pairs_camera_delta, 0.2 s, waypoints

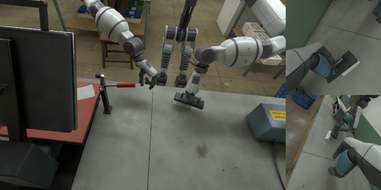R 23 -60 961, -17 78 61, 89 38 -24, 20, tips 21 30 153, 23 86 154, 9 54 93. L 288 3 911, 22 50 84, 42 -82 38, 3, tips 22 -48 152, 29 -70 154, 6 -72 155. Camera 1574, 6 -62 -78

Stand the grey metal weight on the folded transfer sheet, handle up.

R: position x=+0 y=-1 z=+0 rotation rx=-0.1 ry=+0.0 rz=+0.0 grip=+1 thumb thumb_x=+0 thumb_y=+0 thumb_z=+0 index index_x=+0 index_y=+0 index_z=+0 middle middle_x=+0 middle_y=+0 middle_z=+0 | L: position x=-12 y=-25 z=+13 rotation rx=+0.6 ry=-3.5 rz=-5.5 grip=-3 thumb thumb_x=+2 thumb_y=-20 thumb_z=-8 index index_x=+0 index_y=+15 index_z=-6 middle middle_x=+0 middle_y=+9 middle_z=-4
